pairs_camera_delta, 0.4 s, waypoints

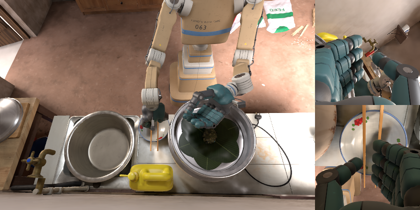R -11 86 964, 7 46 88, -100 2 7, 20, tips 0 -25 181, 43 21 184, 14 21 184, -14 21 184, -43 21 184. L 139 38 656, -84 49 -21, -35 -81 -48, 20, tips 0 24 180, 43 -21 183, 14 -21 183, -14 -21 183, -43 -21 183. Camera 1137, -7 -43 -90

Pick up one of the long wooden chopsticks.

R: position x=+13 y=+10 z=+52 rotation rx=+2.3 ry=-0.3 rz=-0.1 grip=+1 thumb thumb_x=+0 thumb_y=+0 thumb_z=+0 index index_x=+0 index_y=+0 index_z=+0 middle middle_x=+0 middle_y=+0 middle_z=+0 ring ring_x=+0 ring_y=+0 ring_z=+0 little little_x=+0 little_y=+0 little_z=+0 | L: position x=+0 y=+1 z=+1 rotation rx=+0.1 ry=+0.0 rz=+0.0 grip=-1 thumb thumb_x=+0 thumb_y=+1 thumb_z=+0 index index_x=+0 index_y=+0 index_z=+0 middle middle_x=+0 middle_y=+0 middle_z=+0 ring ring_x=+0 ring_y=+0 ring_z=+0 little little_x=+0 little_y=+0 little_z=+0
